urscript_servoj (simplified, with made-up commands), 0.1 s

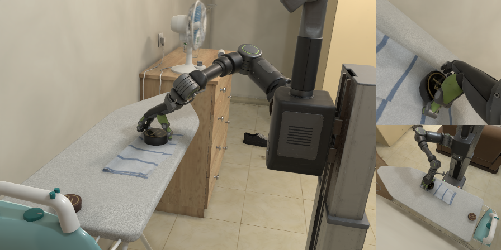R joints 125 50 59 118 70 72 -93, 504 -104 909, 0 0 -100, 96 -29 0, 83, tips 16 -10 109, 25 109 105, 6 110 110, -11 106 108, -31 104 86. Torso joints 687. Camera 151 1045 1418, 19 -91 -37, -98 -22 4
servoj([2.1872, 0.8807, 1.0291, 2.0648, 1.2258, 1.2613, -1.6310])
rq_move(0)
set_thumb([0.016, -0.010, 0.109])
set_index([0.025, 0.109, 0.105])
set_middle([0.006, 0.110, 0.110])
set_ring([-0.011, 0.106, 0.108])
set_little([-0.031, 0.104, 0.086])
set_torso([0.687])

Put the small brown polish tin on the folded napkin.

servoj([2.2360, 0.8771, 1.0637, 2.0451, 1.2960, 1.2965, -1.6764])
set_thumb([0.016, -0.011, 0.109])
set_ring([-0.011, 0.110, 0.105])
set_little([-0.031, 0.105, 0.086])
